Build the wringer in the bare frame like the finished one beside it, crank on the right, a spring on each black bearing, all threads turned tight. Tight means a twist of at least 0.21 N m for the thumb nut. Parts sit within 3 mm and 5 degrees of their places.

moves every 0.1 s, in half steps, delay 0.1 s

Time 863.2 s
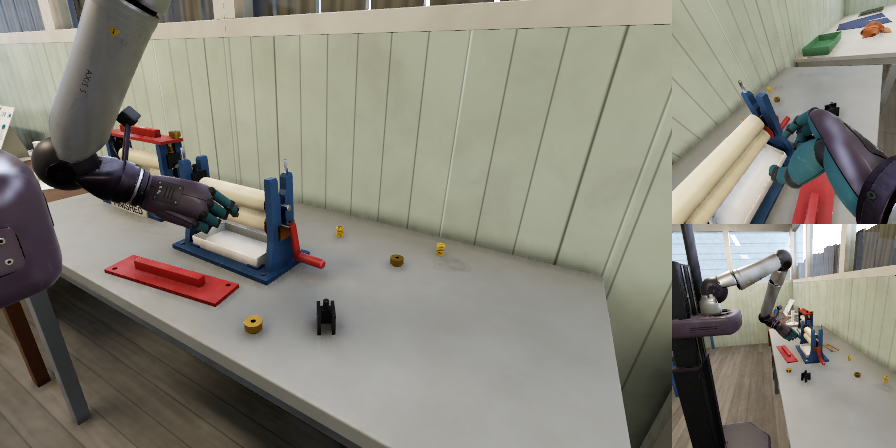C523 R448563403522563574596499473031t515515624i515578625m507543574r490540566l478539559e452457376

R614536404500478500500
R611538404499478502500
R609536403499478502500
R606536401499478502500
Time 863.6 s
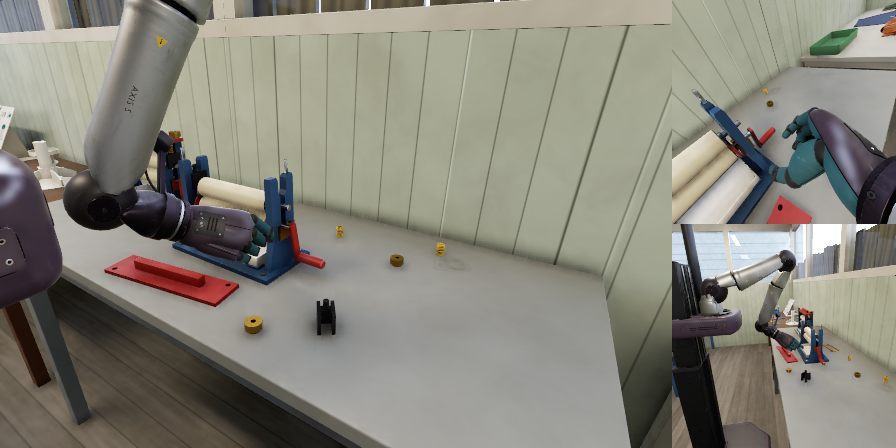C523 R466569389512563576599499485031t515515624i515578625m507543574r490540566l478539559e463460372

R606538398499478502500
R603538395499478502500
R600540396499478502500
R592538399499480502500
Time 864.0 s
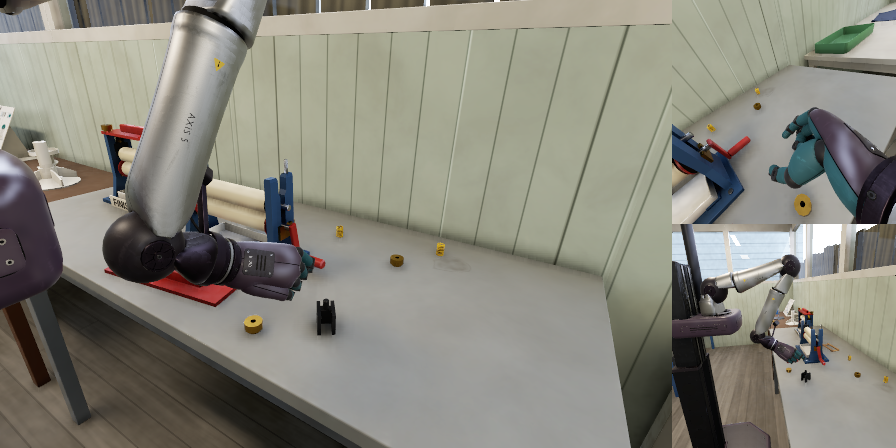C523 R483575373503564577600500497031t515515624i515578625m507543574r490540566l478539559e475467366

R580534408500482500500
R562528427500486500500
R545520444500490500500
R529512464
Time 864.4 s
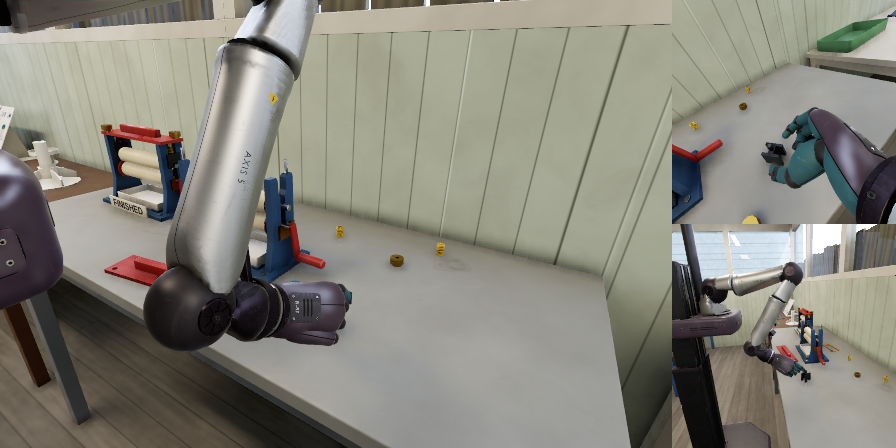C523 R495580359495564577600500507031t515515624i515578625m507543574r490540566l478539559e486476359

R517508475
R510504485500498500500
hold
R504500495
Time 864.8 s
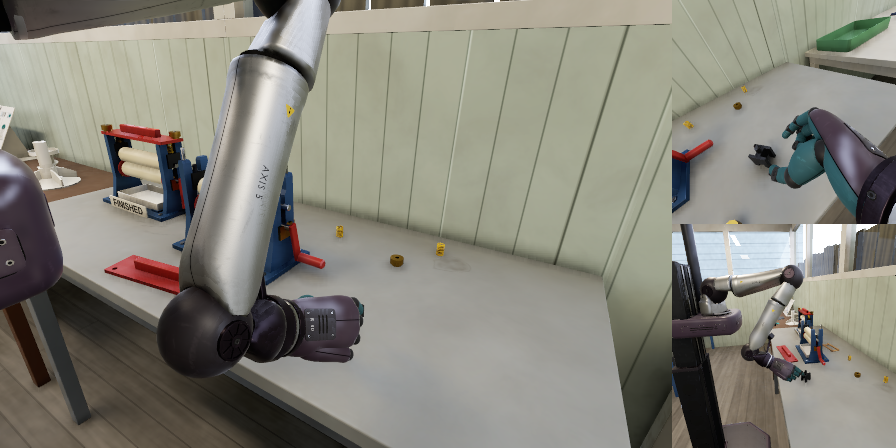C523 R499582355493564576600500509031t515515624i515578625m507543574r490540566l478539559e489479357

hold
hold
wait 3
R497500500
R496500499
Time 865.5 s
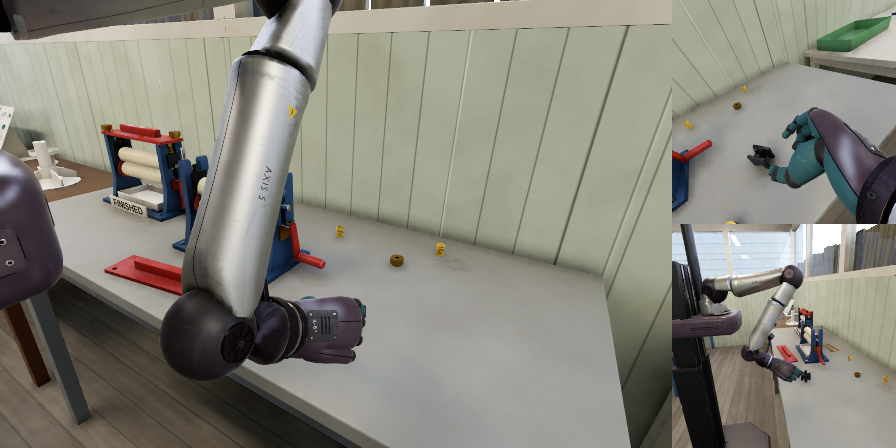C523 R499582355493564576600500509031t515515624i515578625m507543574r490540566l478539559e490479356

hold
hold
hold
R497508513
R496518527t500504500i500496500e489506514
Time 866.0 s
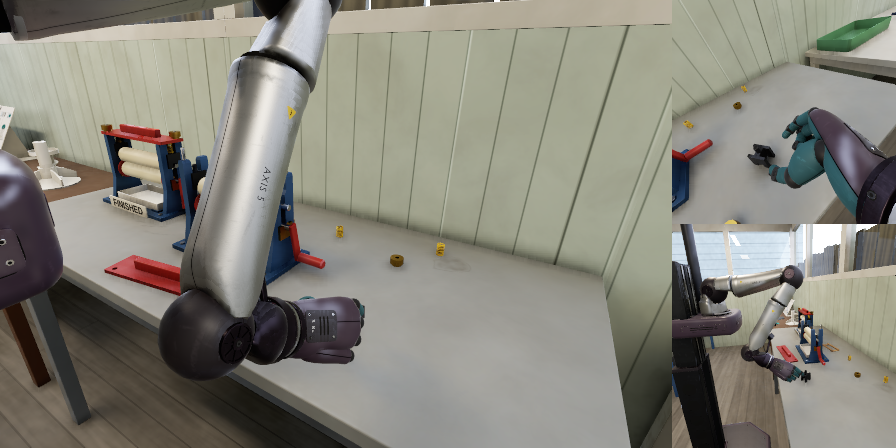C523 R499582355493564576600500509031t515515624i515578625m507543574r490540566l478539559e490479356

R496528540t501506500i501495500e482512522
R495532545t500503500i500497500
R494532542t500507499i500493499
R494530536t500499500i499500500
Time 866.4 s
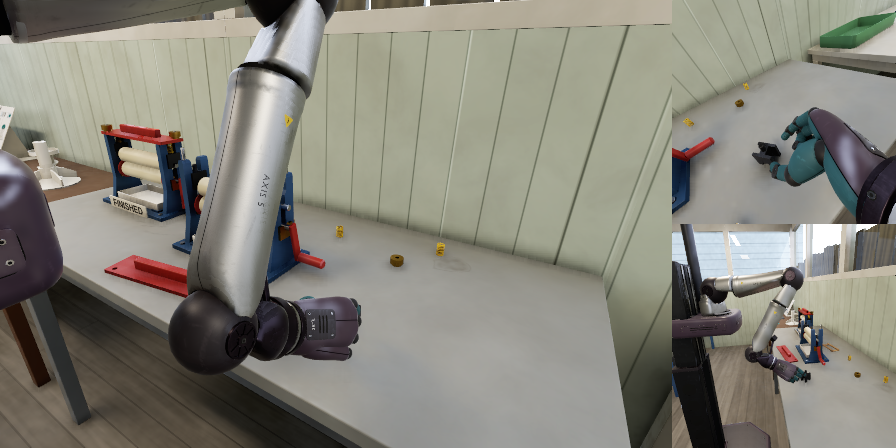C523 R498586360493564576600500509025t515520624i516574625m507543574r490540566l478539559e487481359

R497520523i500502500
hold
hold
R500500500
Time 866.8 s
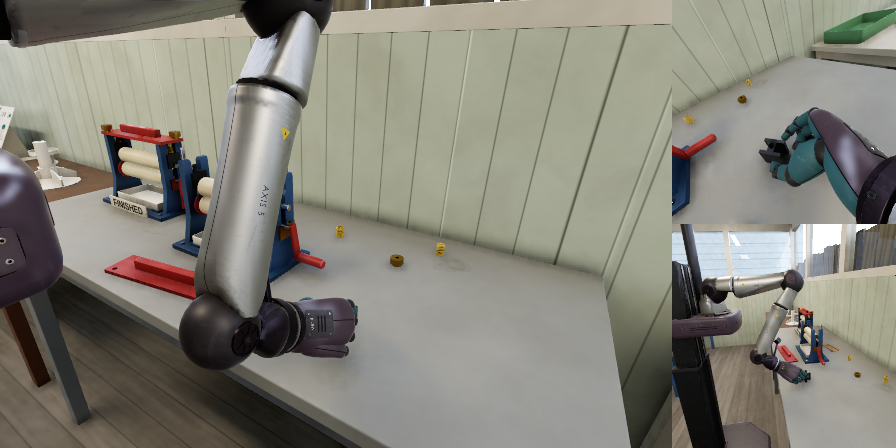C523 R498590365493564576600500509025t515519624i515575625m507543574r490540566l478539559e486483360

hold
Rt500505500i500496500
hold
Ri500496500
Rt500503500i500496500
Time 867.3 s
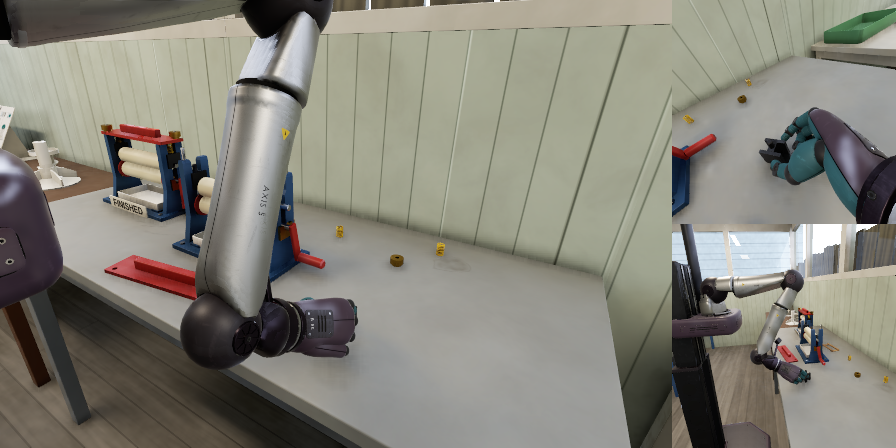C523 R498590365493564576600500509020t515523624i515572625m507543574r490540566l478539559e486483361

Rt500503500i500496500
Rt500503500i500496500
R498500499t500503500i500496500
Rt500501500i500498500
Rt501509498i501491498m500500498r500500498l501500499
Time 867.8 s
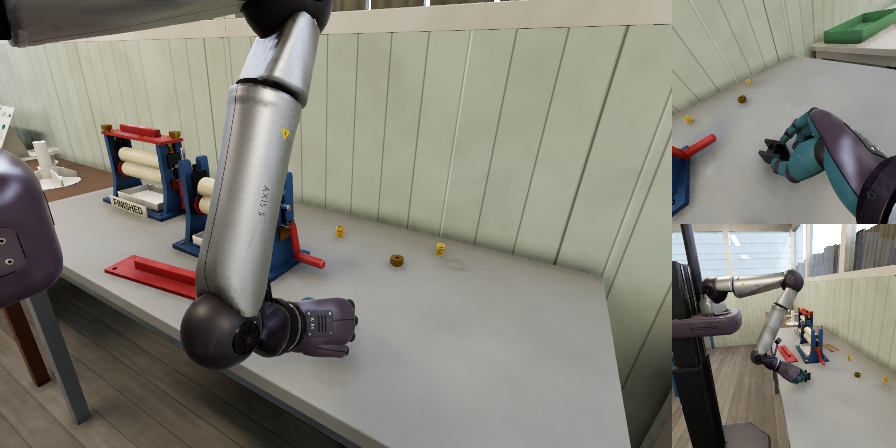C523 R498590365493564576600500509015t515526624i515568626m507543574r490540566l478539559e486483361

Rt501517496i502484495m500500497r500500497l501500497
Rt502519495i503482494m500500497r500500497
Rt502520494i503481494m500500497r500500497l501500497
Rm500500497r500500497
Rt501519494i502481494m500500497r500500497l500501498
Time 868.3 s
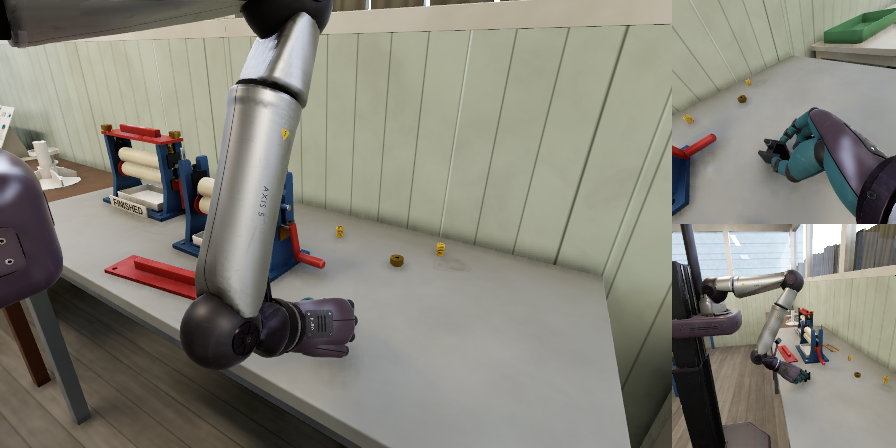C523 R498590365493564576600500509013t515527624i516566625m507543570r490540562l479539556e486483361

Rm500500497r500500497l500500498
hold
R498494499m500500497r500501498l500501498
R498474499
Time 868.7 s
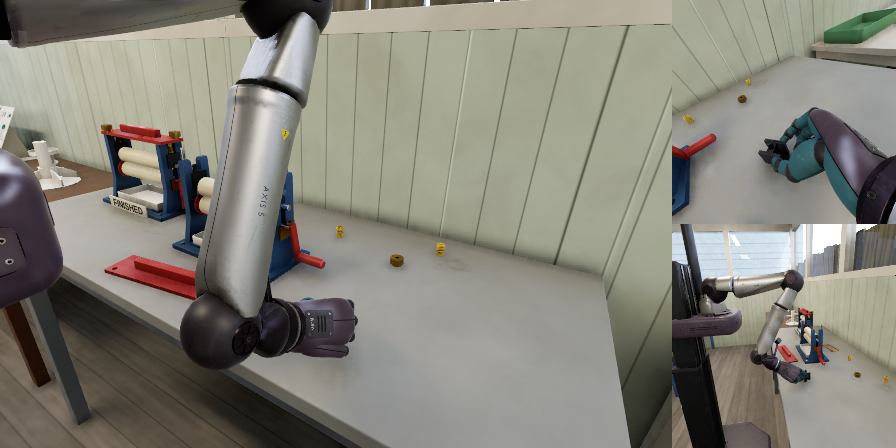C523 R498590365493564576600500509013t515528624i516566625m507544566r491540559l479539553e486483361

R497450503
R489426517500504500500m500501498r499501499l500501499
R478410534500508500500
R463402555500516500500e436382515
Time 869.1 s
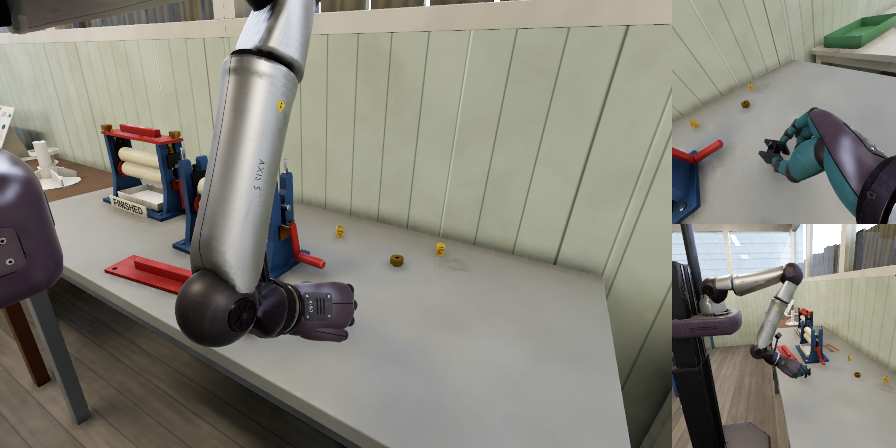C523 R497582367494564576600500508013t515528624i515566625m507544563r490541557l478541552e485476361

R452402569500520500500r500501499l500501499
R443400577500526500500
R440398577502528501500
R438396576502530501500
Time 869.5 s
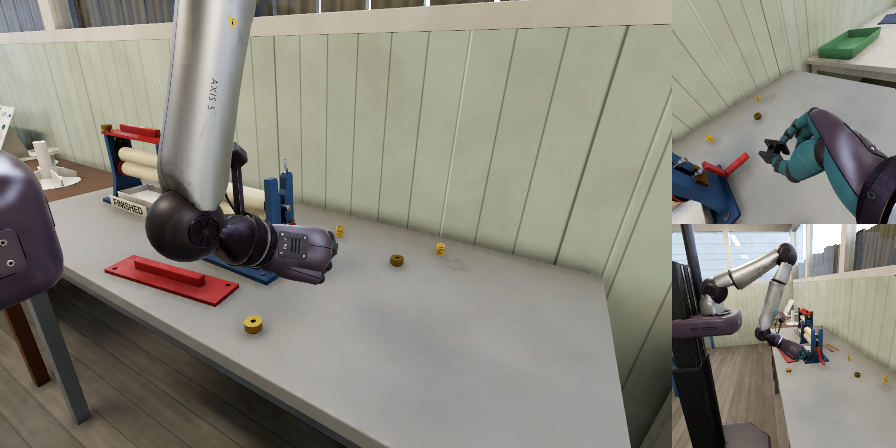C523 R490566378503564576600500496013t515528624i515566625m507545563r490542556l478542551e474456363

R440396575502530501500
R440396575502532501500
R441396573502532501500
R441398576502534501500
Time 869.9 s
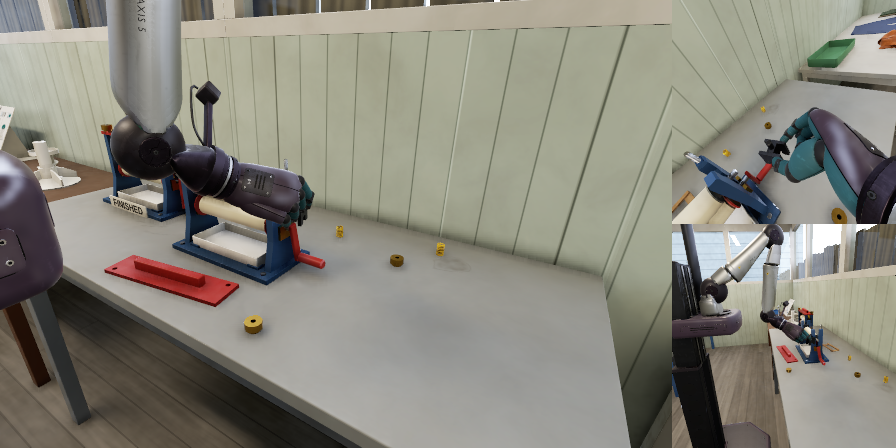C523 R482550391516564575598500479013t515528624i515566625m507545563r490542556l478542551e456435360

R443400580500534503500
R448404587500536503500
R454414589500536503500
R463452578500530503500
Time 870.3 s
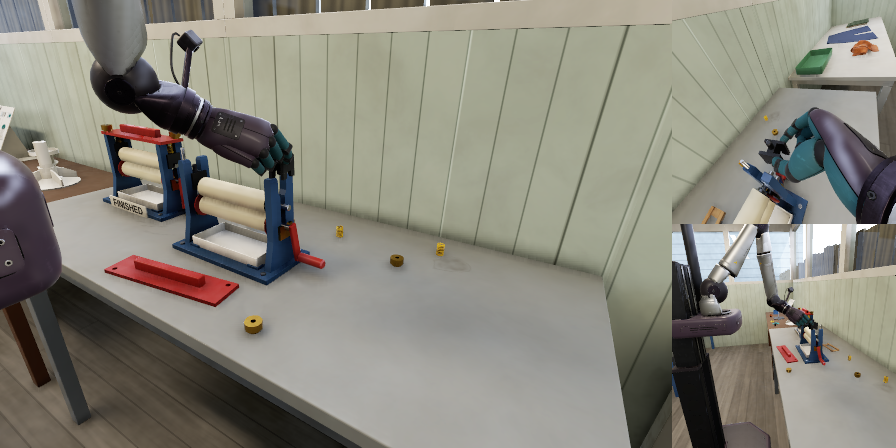C523 R473534404530564571592500461013t515528624i515566625m507545563r490542556l478542551e441421352

R475496560500524503500
R487526536
R495534516t503519495r500501499
R499528502
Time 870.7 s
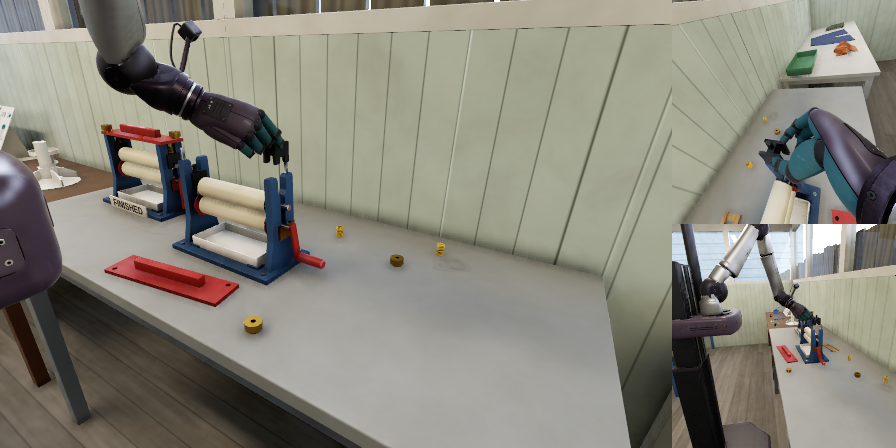C523 R470532414538564567586501450013t515528624i515566625m507545563r490542556l478542551e437422354

R501520496
R501514496
hold
R501504498
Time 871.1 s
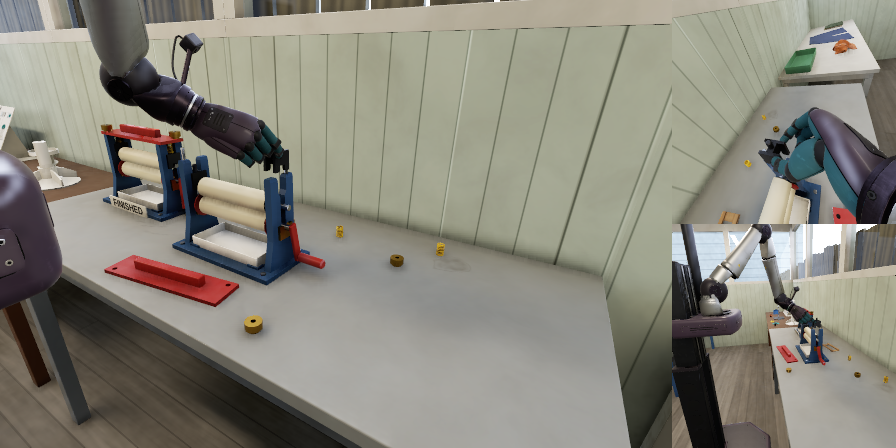C523 R469536414538564567586501449013t516528624i515566625m507545563r490543556l478542551e437425358

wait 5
R501498496
R502498494
hold
hold
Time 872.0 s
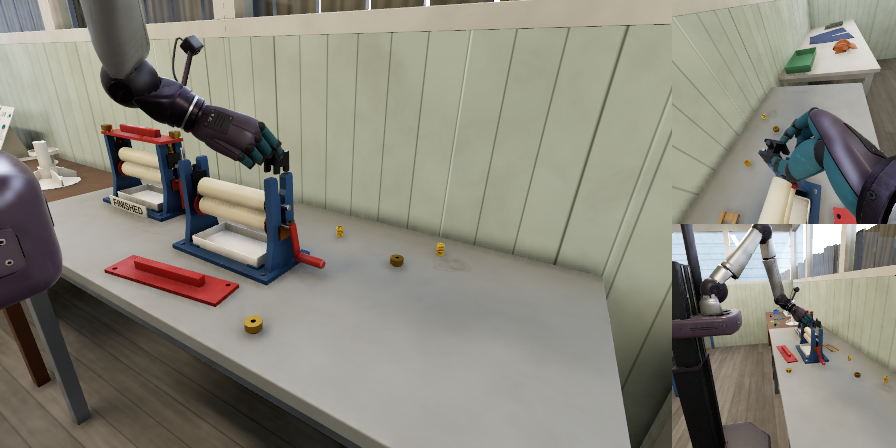C523 R470536414538564567586501449013t516528624i515566625m507545563r490543556l478542551e437426358

hold
hold
R504504498501498498500
R504512498501496496500
R504522498
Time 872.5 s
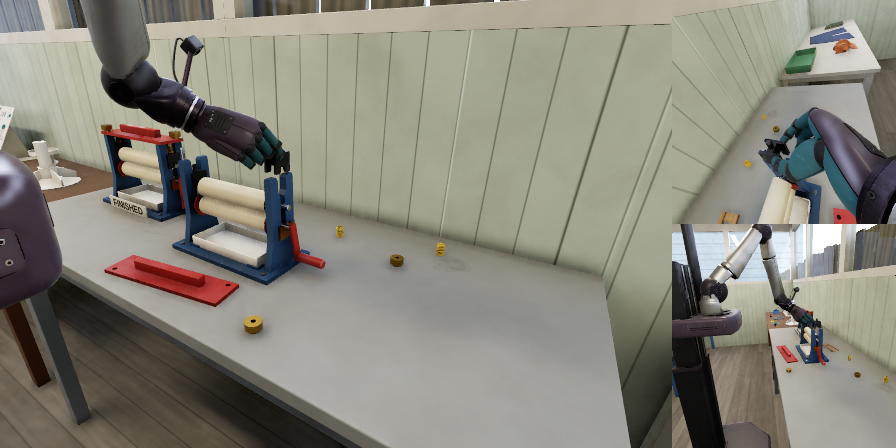C523 R470537414538564567587501450013t516528624i515566625m507545563r490543556l478542551e437426358

R503530497
R501536498
R501544498
R501550498
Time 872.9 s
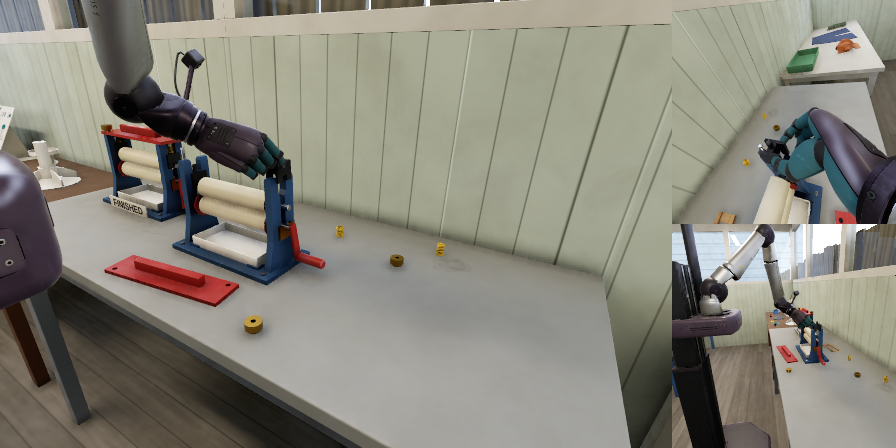C523 R470542414538563568587500451013t516528624i515566625m507545563r490543556l478542551e437429362

R501556496
R501554496
R501550496
R501540496
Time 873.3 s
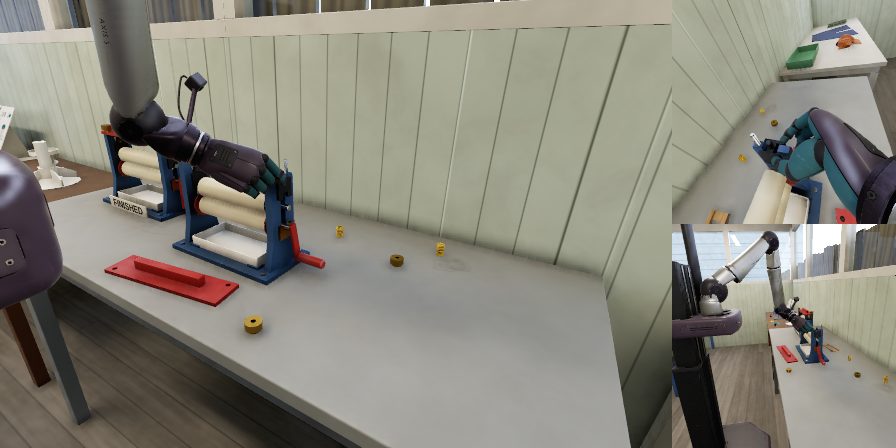C523 R470551414538563568587500451013t516528624i515566625m507545563r490543556l478542551e438436367

R501532496
hold
R501510498
hold
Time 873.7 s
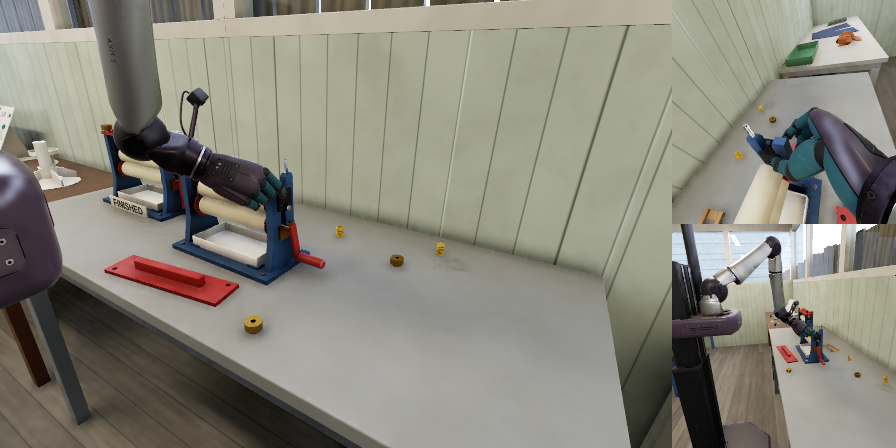C523 R470556414538563568587500451013t516527624i515566625m507545563r490543556l478542551e438441371

hold
hold
R501498496t501515496i502486496
Rt500505499i500495499
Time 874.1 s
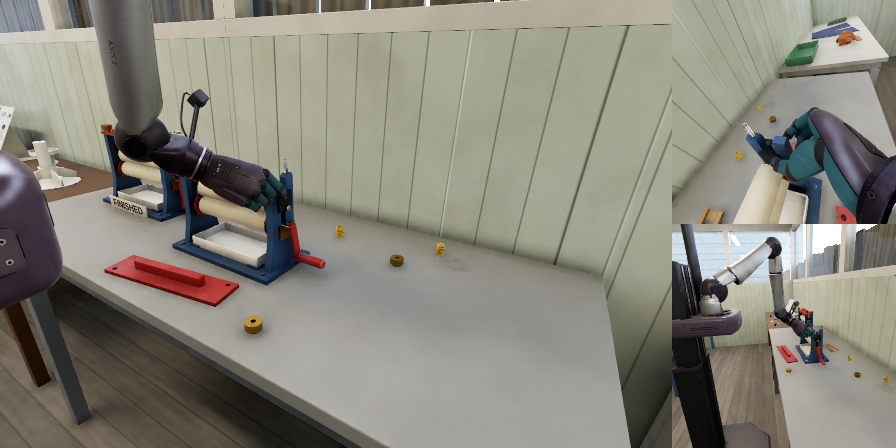C523 R470556414538563568587500451013t516527624i515566625m507545563r490543556l478542551e438442371

R504498495t500499500i500501500
Rt500497500i500503500
R503498497t500496500i500505500
Rt500495500i500506500m500499505r500499504l500498503
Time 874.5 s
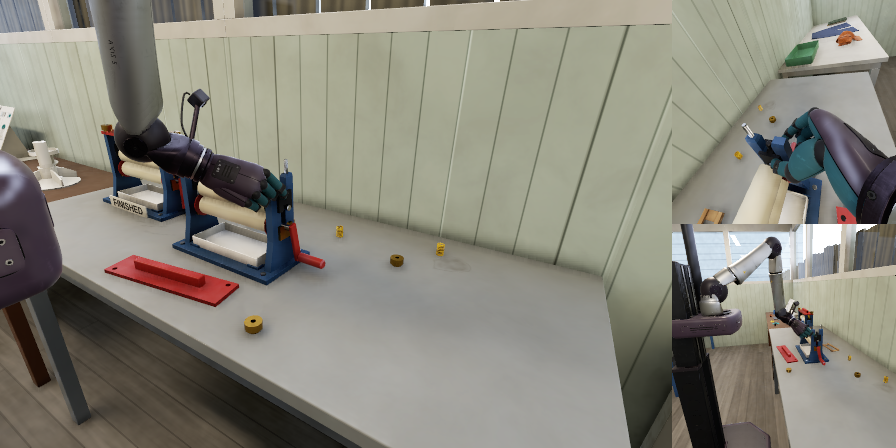C523 R471556414538563568587500451018t515524625i515569625m507545563r490543556l478542551e438442371

Rt500496500i500503500m500498507l501497505
Rt500498500i500501500m500498507r500498506l500499503
R494490488m500500506l501499505
R487476471r500500502
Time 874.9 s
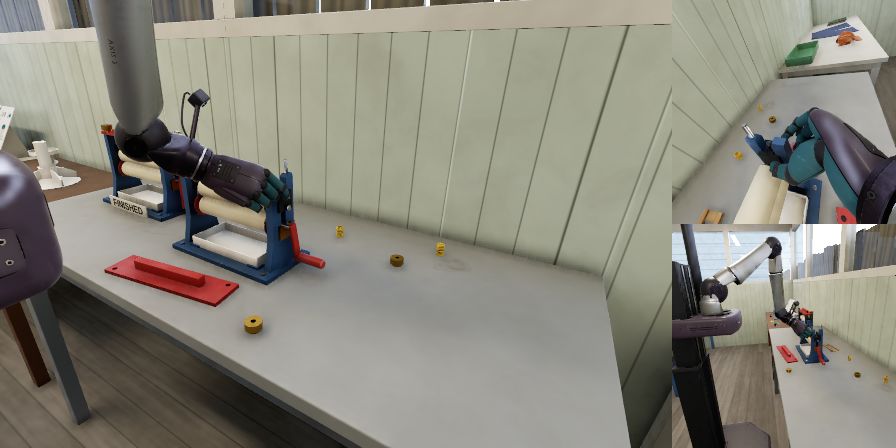C523 R471556414538563568587500451023t515520625i515573625m507542570r490541561l478540555e438442371

R478458457m499501503r500500502l501499504
R472440446499498502500r500500502l500500502
R475424451496494502500r500500502
R485408465489486504500r500500502
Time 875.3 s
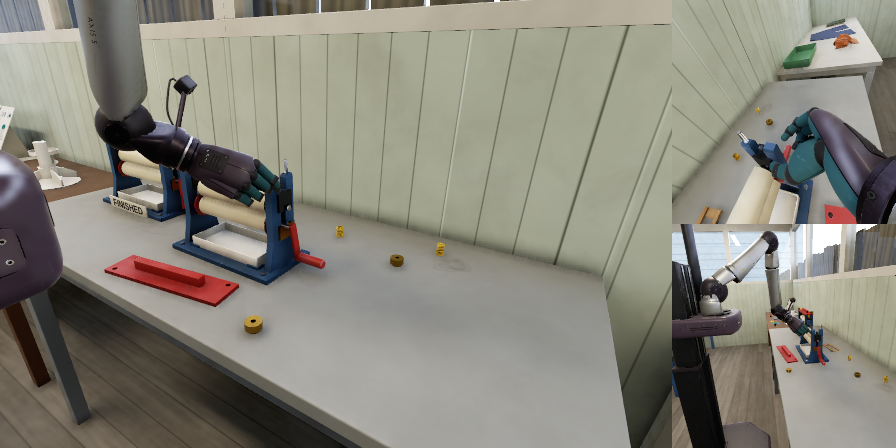C523 R467549408537563568587500451023t515520625i515573625m506543574r490541564l479539559e437436367

R494410479486484504500
R500424490487484503500
R502446494490490502500
R501464498493492502500
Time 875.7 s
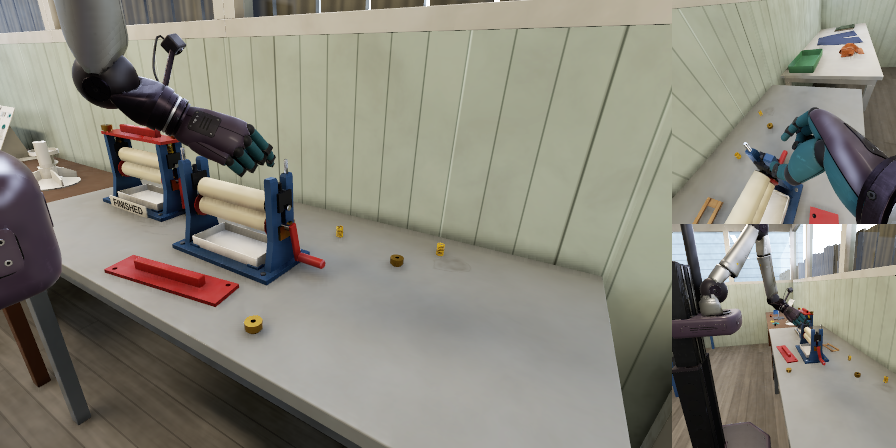C523 R466536404531568566591499459023t515520625i515573625m506543574r490541566l479539560e436422354

R501478498
R501486496
R501490496
R500494497
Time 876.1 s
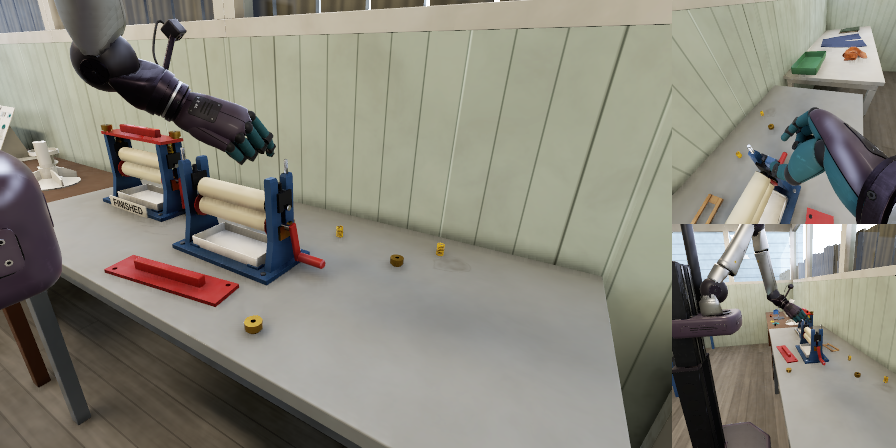C523 R466533405529570565592499461023t515520625i515573625m506543574r490541566l479539560e436418349

hold
hold
B501500500
B510501500
B523502501
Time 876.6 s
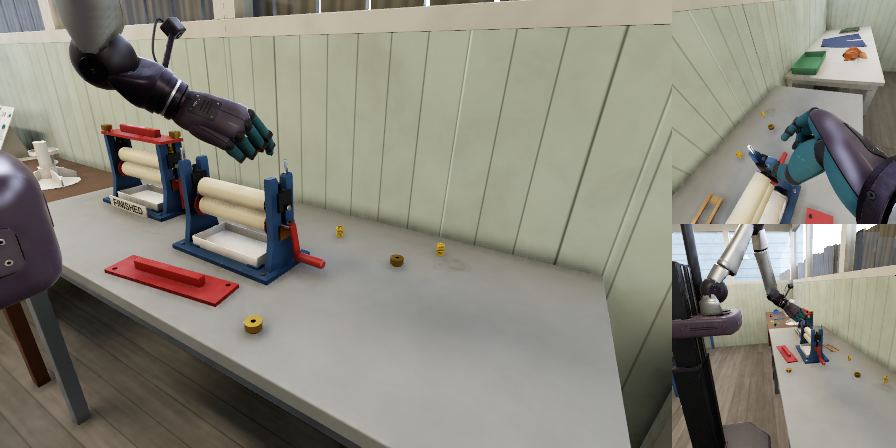C523 R465532405529570565592499461023t515520625i515573625m506543574r490541566l479539560e436418348

B535504502
B538504502
B531503502
B515501501
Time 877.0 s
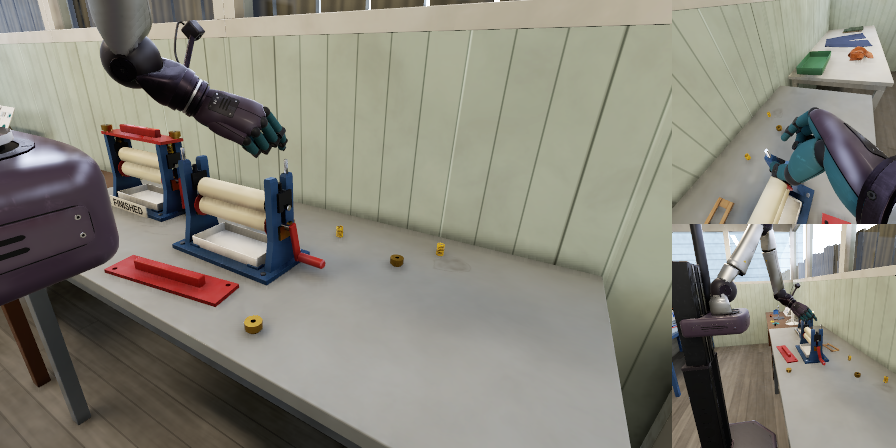C523 R470532417528570565592499461023t515520625i515573625m506543574r490541566l479539560e441418360

hold
hold
hold
hold
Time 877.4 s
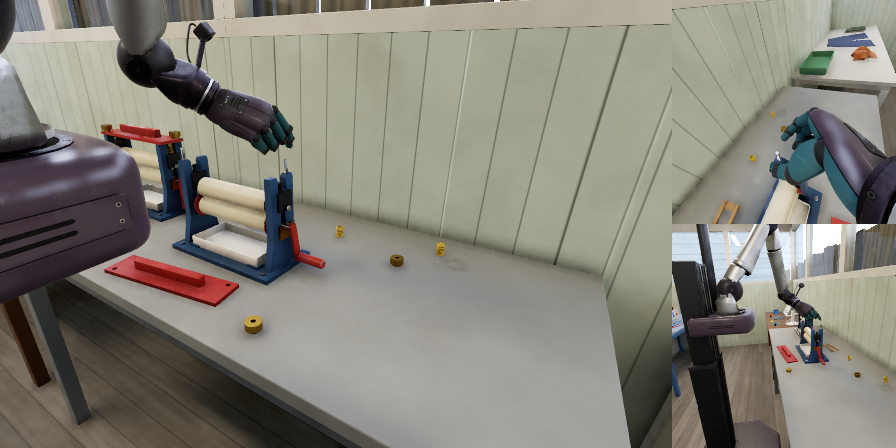C523 R472532419528570565592499462023t515520625i515573625m506543574r490541566l479539560e443417363

hold
hold
hold
hold
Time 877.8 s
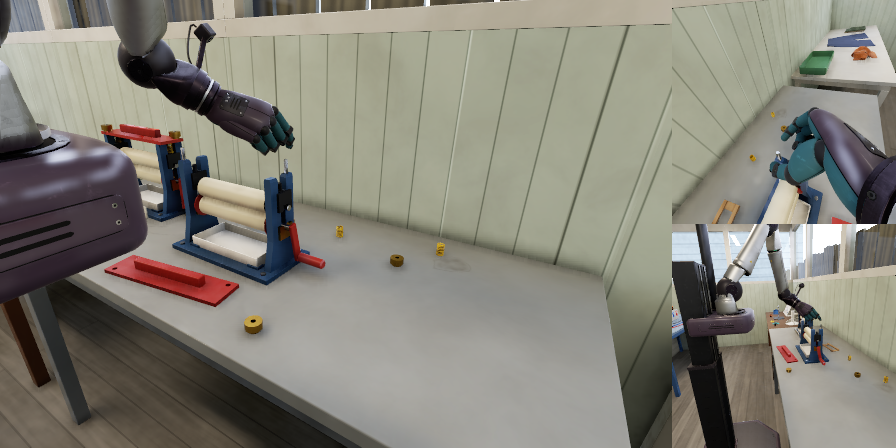C523 R472532420528570565592499461023t515520625i515573625m506543574r490541566l479539560e443418363

hold
R513500519497496500500t500502500
R531504538493494502500t500501500
R561518552492490504500t500501500
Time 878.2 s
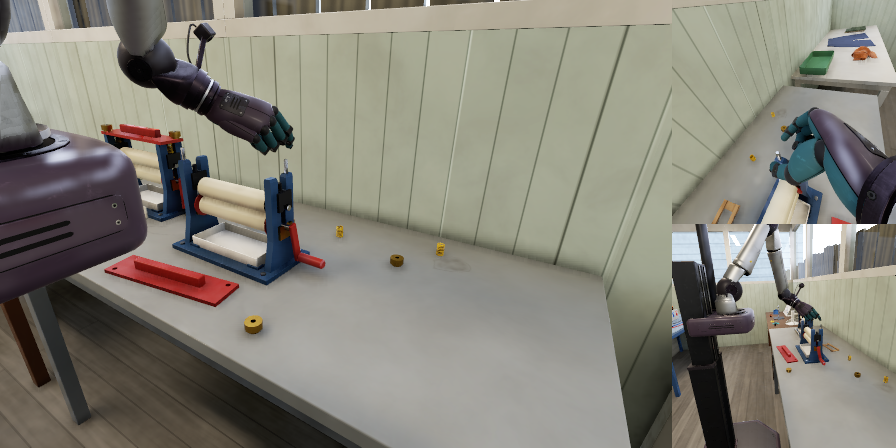C523 R472532420528571565592499462023t515520625i515573625m506543574r490541566l479539560e443418363

R587532552489486504500
R607548540489486504500
R617558528489486504500
R621566510489488504500
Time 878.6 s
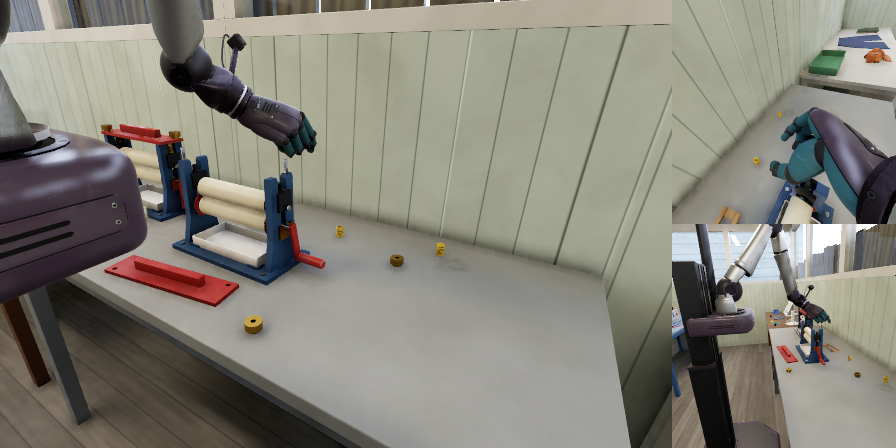C523 R483537429522575563595499468022t515521625i515573625m506543574r490541566l479539560e449421366

R621570500490488502500
R620574492490488502500
R619576486492490504500
R619576483492490504500
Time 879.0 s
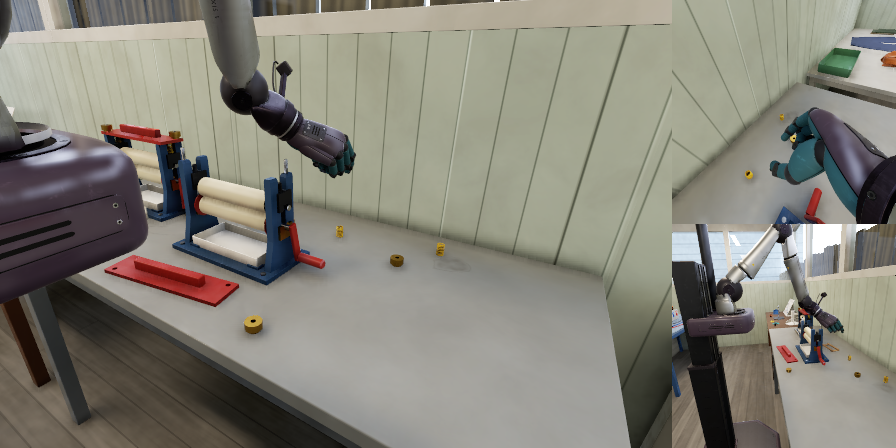C523 R502548431517579560597499475022t515521625i515573625m506543574r490541566l479539560e460429371

R618574482493490502500
R619572483493490502500
R619572486493492502500
R620570489493492502500
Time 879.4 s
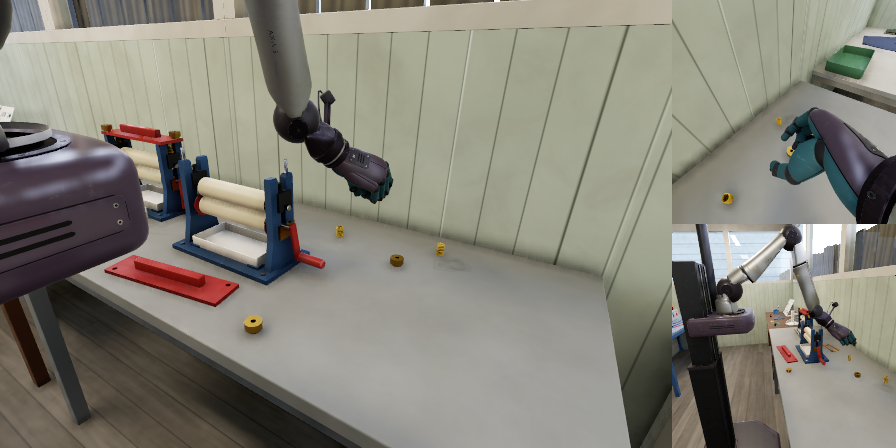C523 R521560428512581557598499480022t515521625i515573625m506543574r490541566l479539560e473439372

R622568493494494501500
R622566496494494501500
R621562500494494501500
R613554504
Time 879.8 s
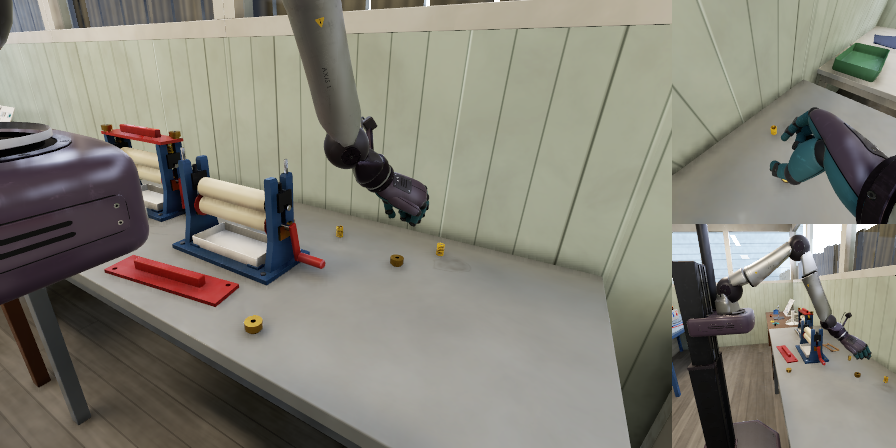C523 R540572427509584554599500484022t515521625i515573625m506543574r490541566l479539560e485451372

R597544507497496500500
R575532506
R553520507
R535510505
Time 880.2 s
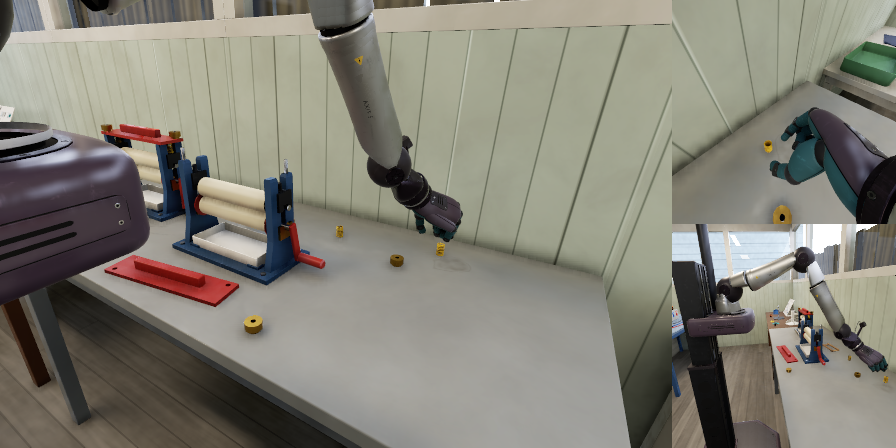C523 R557580428507585553599500487022t515521625i515573625m506543574r490541566l479539560e492463371

R522506502
R513502500
R508502499
hold
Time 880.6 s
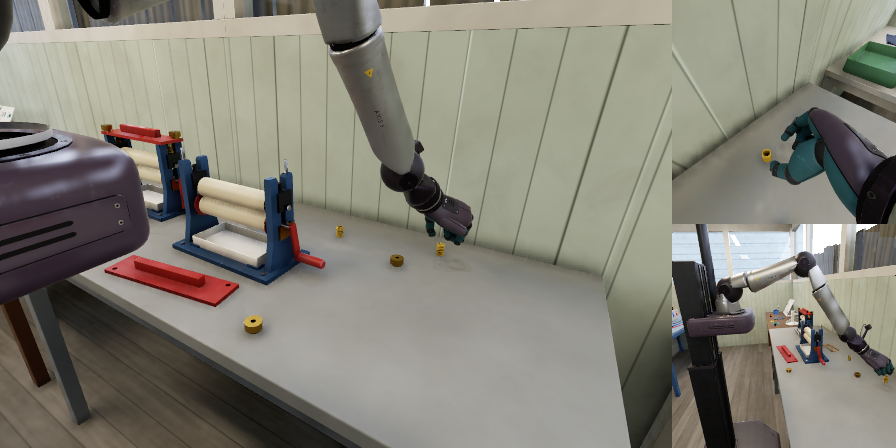C523 R562582429507585553599500487022t515521625i515573625m506543574r490541566l479539560e493466372

hold
hold
R498498499
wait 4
R497498497
hold
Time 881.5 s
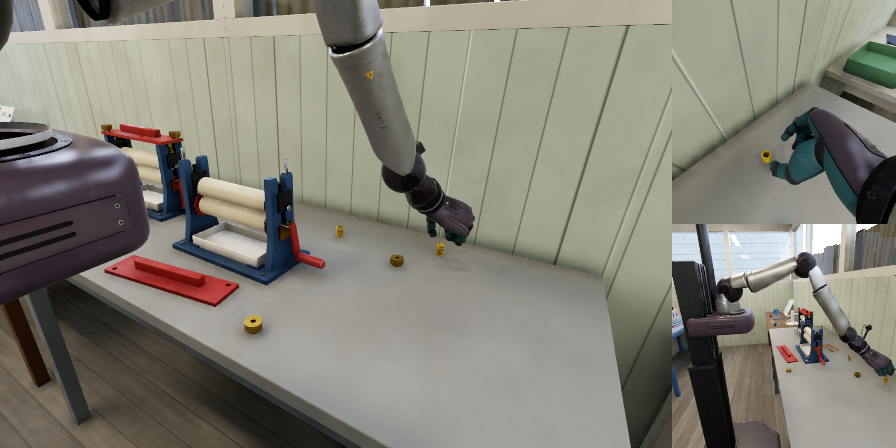C523 R562582429507585553599500487022t515521625i515573625m506543574r490541566l479539560e493467372

hold
R498498499
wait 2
R499512507500498500500
R500526516500496500500t500504500i500496500
R501540524t500505499
R501546527t500503500
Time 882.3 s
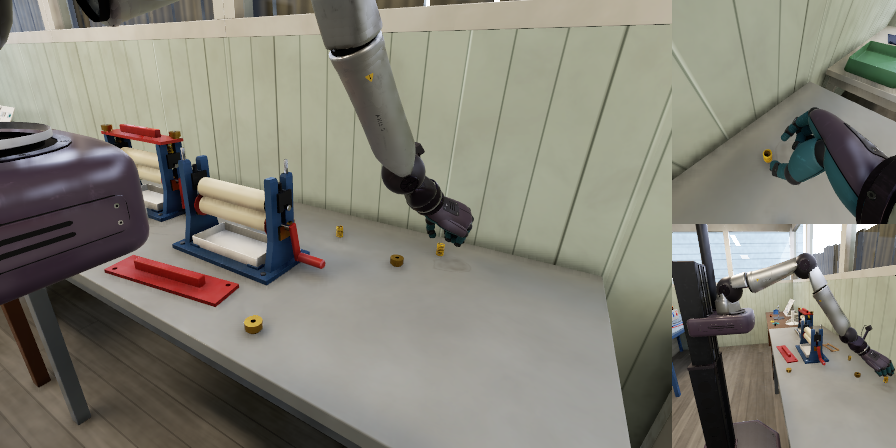C523 R562584430507585553599500488021t515522625i515572625m506543574r490541566l479539560e493468372

R501544527500498500500t500503499i500497499
R500540526t500499500i499500500
R499528517t500503499i500496499
R501514508t500507499i501492499m500500497r500500498l500500498
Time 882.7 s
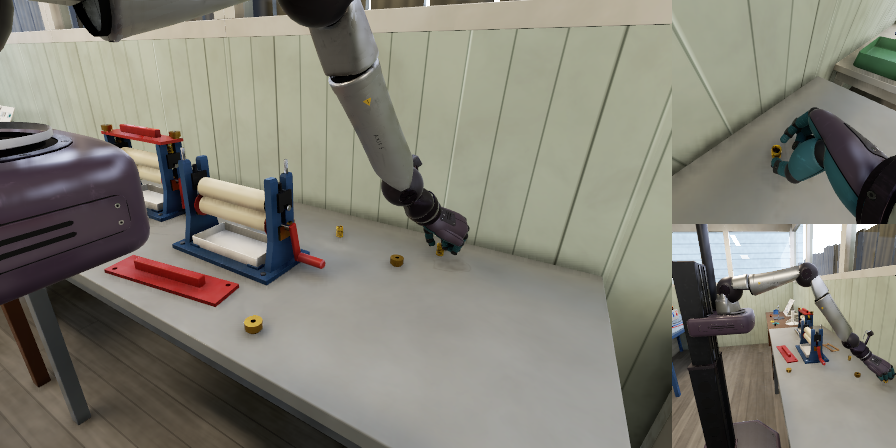C523 R563591435506585552599500489015t515526624i515569625m506543574r490541566l479539560e492477376

R500504503t500510498i501489498r500500497l501500497
Rt499497501i499503501m500500501r500500501l500500501
Rt500493501l500500502
Rt500496501i499503501
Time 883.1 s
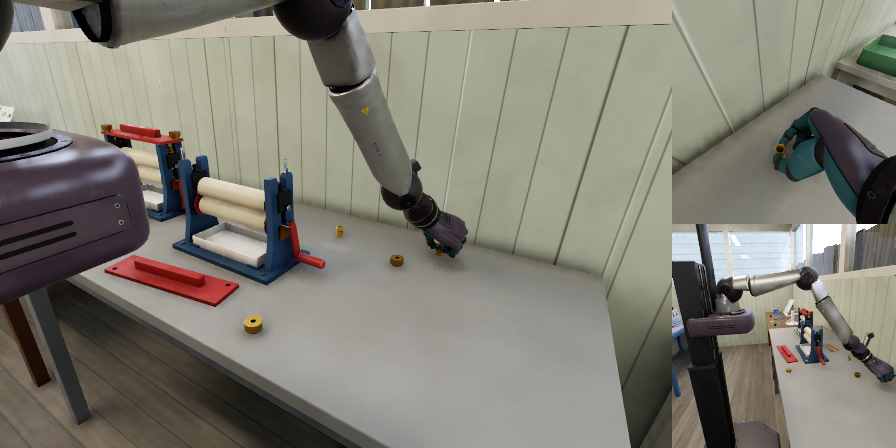C523 R563593436506585552599500489007t515531623i516563624m506543572r490540564l479539558e492480377

Rt500505499i500494499m500501500r500500499l500500499
Rt500504500i500495500m500500501r499500500l501500500
Rt500504500i500496500m500500501r500500501
Rt500502501i500497501r500500501
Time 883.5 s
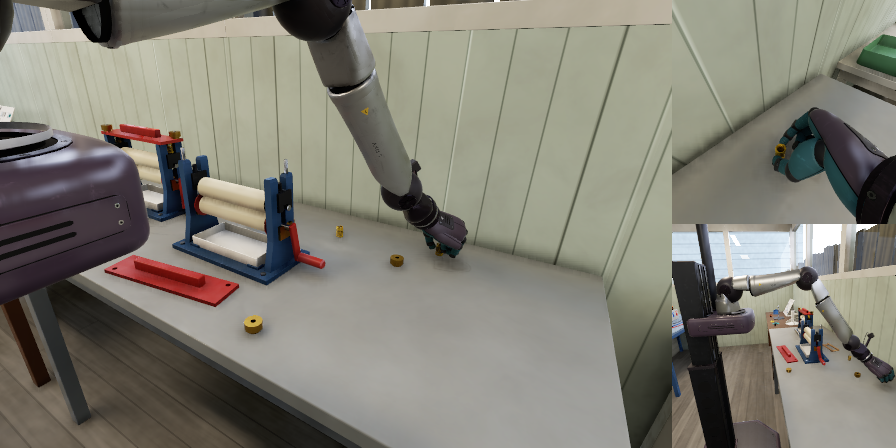C523 R563593436506585552599500489008t515530623i515563625m506543574r490540565l479539559e491480377

Ri501495500
Rt500499500i500498500
Rt500504499i500496498m500500499r500500499l500500499
Rt501509497i501492497m500500497r500500497l500500498
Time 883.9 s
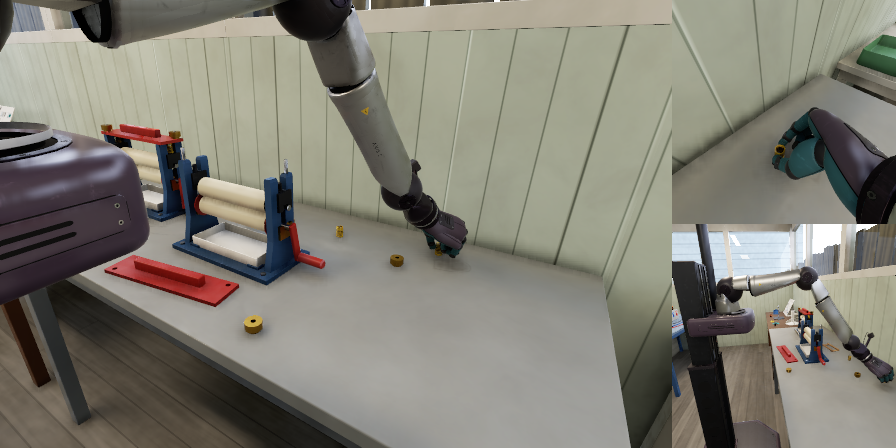C523 R563593436506585552599500489007t515530625i516561626m506543574r490540566l479539560e491480377

Rt501512496i502490496l500500497
Rt501511497m500500497r500500497
Rt501511497m500500497r500500497l501500497
Ri501490497m500500497r500500497
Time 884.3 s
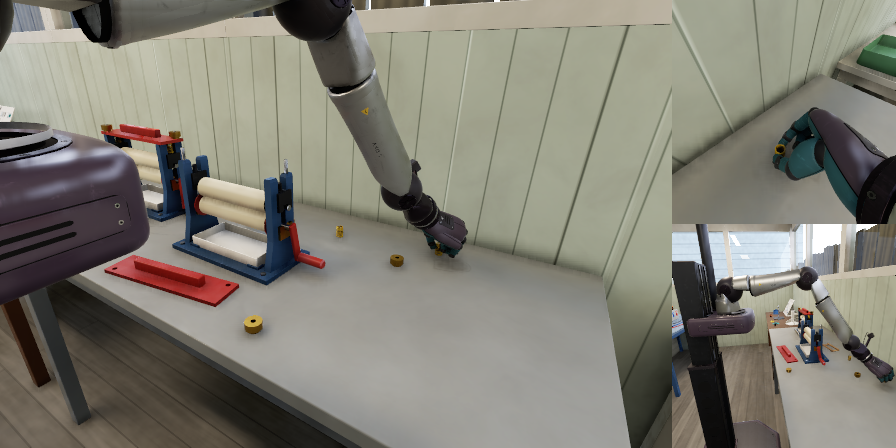C523 R563593436506585552599500489005t515532624i516560625m506543572r490540563l479539557e491480377

Rm500500497r500500497l501501498
Rm500500497r500500497l500500498
hold
Rm500500497r500501498l500500498
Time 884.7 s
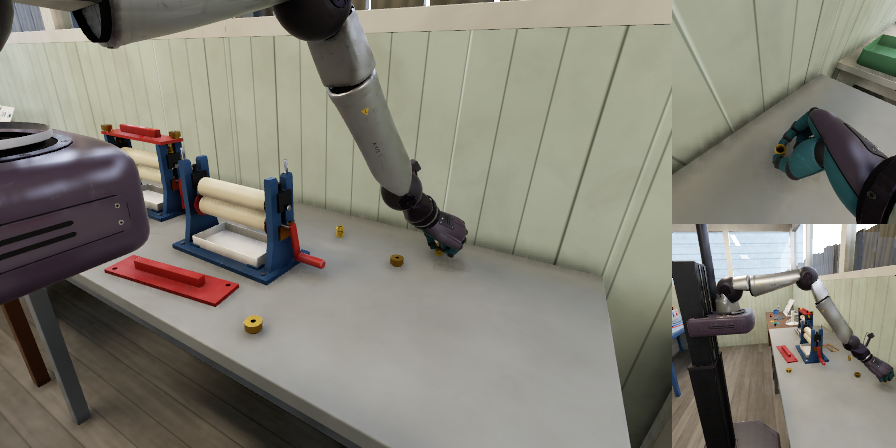C523 R563593436506585552599500489005t516532624i516560625m506544567r490540559l479539553e491480377

R497484497
R495462496m500500497r499501498l500501499
R481438492500502500500
R455424482500504500500
R426422471500508500500m500501499r500502499l500501499
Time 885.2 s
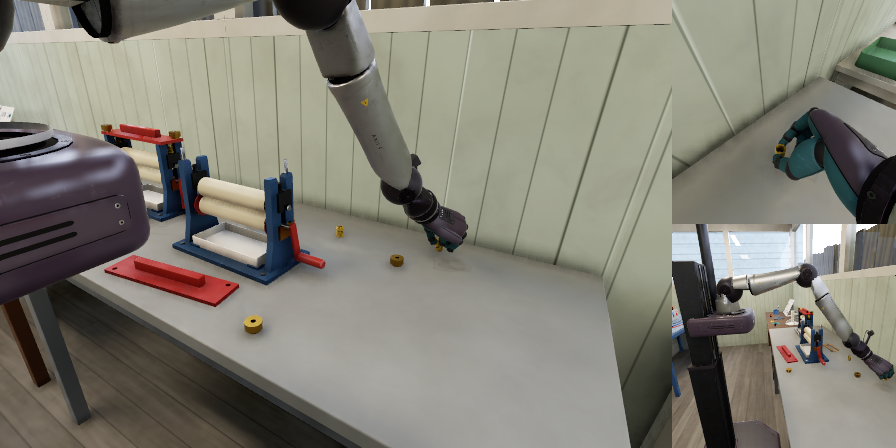C523 R562589436506585553599500489005t516532624i516560625m506544564r490541557l479540552e491475376

R399430462500510500500
R383438457500510500500
R376442456500512500500
R376440453502514501500
